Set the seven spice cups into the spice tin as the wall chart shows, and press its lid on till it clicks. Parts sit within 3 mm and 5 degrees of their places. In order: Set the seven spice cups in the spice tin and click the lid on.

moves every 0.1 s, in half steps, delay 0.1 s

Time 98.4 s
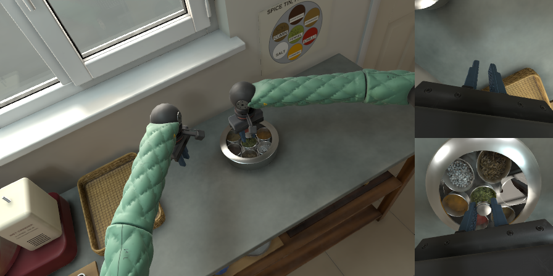C550 R496720424500600500410500457028e621657397 L441705395500600500465500406020e438641268

hold
R505494497
hold
hold
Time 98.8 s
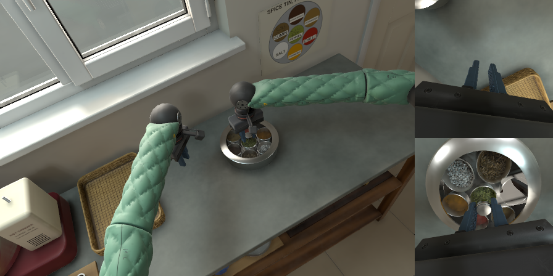C550 R496720424500600500410500457028e621657397 L441705395500600500465500406020e438641268

hold
R502496499500500502520
hold
R502498499500500500500
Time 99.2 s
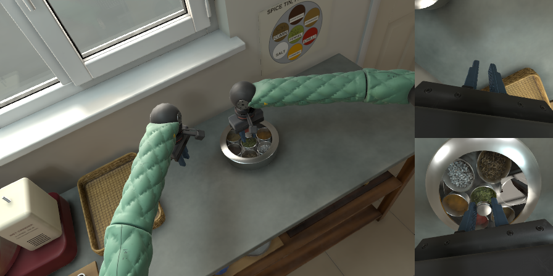C550 R496719424499600500410499457041e621657397 L441704395500600500465500406020e438641268

R502496499
hold
R504474499
R504446499
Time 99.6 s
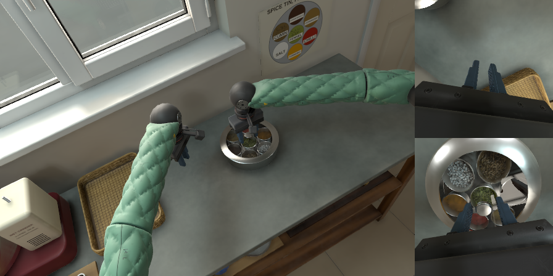C550 R496719424500600500410500457048e621657397 L441705395500600500465500406020e438641268

R516432494
R535438484
R553450476
R569460469
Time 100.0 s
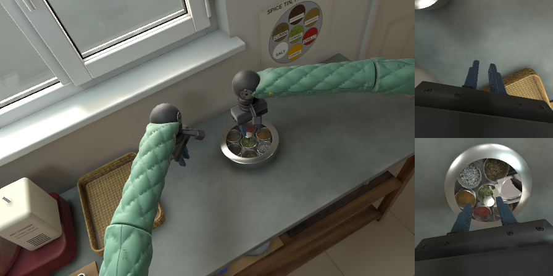C550 R501706421499600500410500457048e626651399 L441705395500600500465500406020e438641268

R571468468
R569470467
R558476471
R549480477
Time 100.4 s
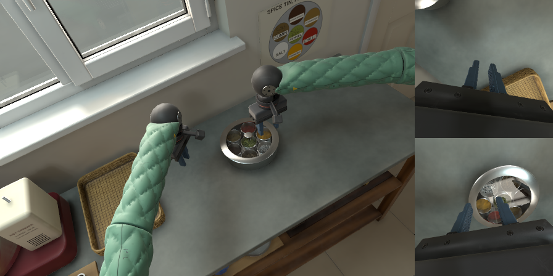C550 R515700415499600501410499457048e641648404 L441704395500600500465500406020e438641268

R535486484
R525490490
R514494493
hold
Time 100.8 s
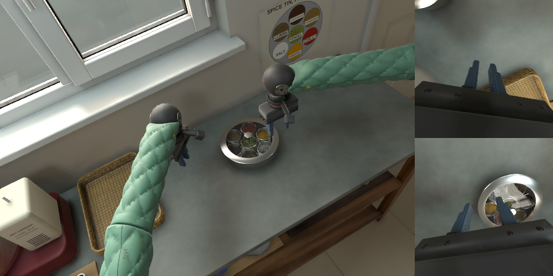C550 R522698412499600500410499457048e649647406 L441705395500600500465500406020e438641267

hold
R484504506
R463510516
R445516522
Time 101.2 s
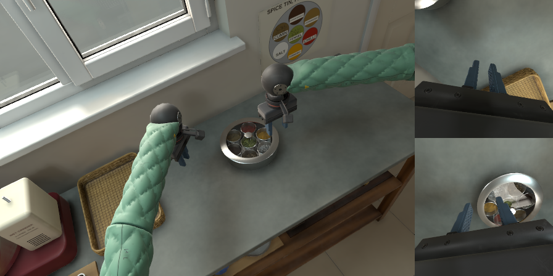C550 R519698413499600500410499457048e648647406 L441704395500600500465500406020e438641268

R438518528
R429522530
R429526532
R440532527
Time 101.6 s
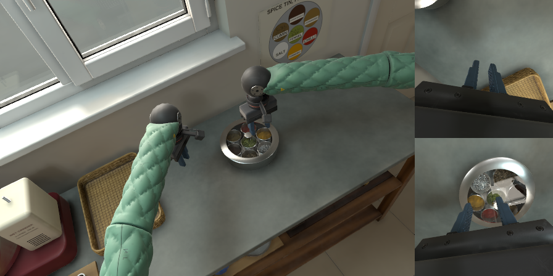C550 R504704420500600499410500457048e633649402 L441705395500600500465500406020e438641268

R459534519502500500500
R479536509
R495538503
R504536501
